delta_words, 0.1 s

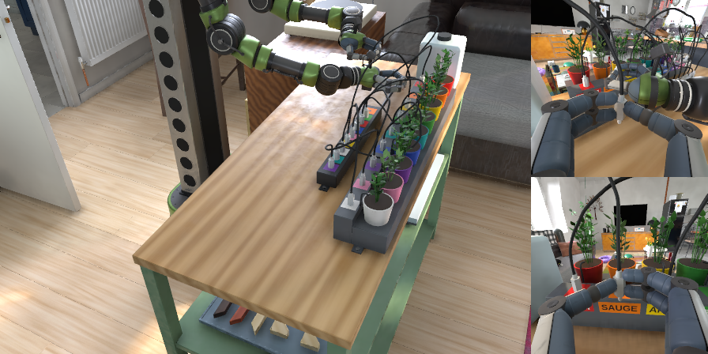R 385 709 1375, 92 2 -39, -39 -6 -92, 6, tips 0 -12 129, 12 12 131, -12 12 131. L 305 689 1510, 44 20 -87, -89 3 -45, 7, tips 0 13 129, 12 -11 130, -12 -11 130. Base. Camera 1627, -4 61 79, 100 6 0

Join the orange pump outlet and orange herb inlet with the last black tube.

R right 29 down 2 near 13 tipnear 1 tipright 1 close 6t500507497i500492495m500493497 L right 5 down 5 near 12 tipnear 1 tipright 1 close 7t500493497i500508494m500507496 B500500500
